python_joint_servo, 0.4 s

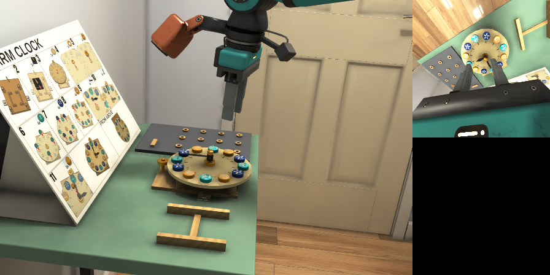R joints 31 -3 105 1 73 -11, 564 -294 157, 7 -3 -100, 34 94 0, 40. Camera 602 520 439, 1 -92 -39, -100 -3 6
arm.servo_j([0.534, -0.044, 1.832, 0.013, 1.277, -0.192])
arm.gripper.move(0.040)

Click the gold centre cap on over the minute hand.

arm.servo_j([0.538, -0.036, 1.795, 0.005, 1.374, -0.194])
